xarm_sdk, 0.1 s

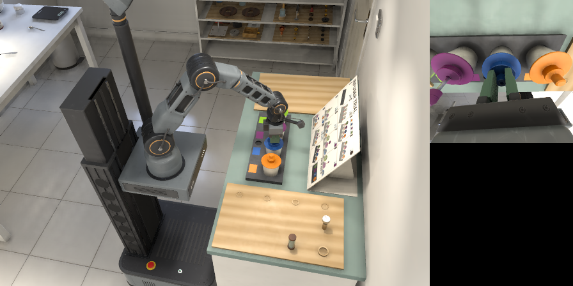R 471 206 113, 0 0 -100, 18 -98 0, 17. Base. Camera 566 -885 1268, -21 65 -73, 97 23 -8
arm.set_servo_cartesian([471.0, 205.8, 112.6, 179.7, 0.0, 10.3])
arm.set_gripper_position(153)
base.move(0.0, 0.0, 0.0)

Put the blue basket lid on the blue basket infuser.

arm.set_servo_cartesian([471.0, 205.9, 112.5, 179.8, 0.0, 10.3])
arm.set_gripper_position(293)
base.move(-0.2, 0.0, 0.0)
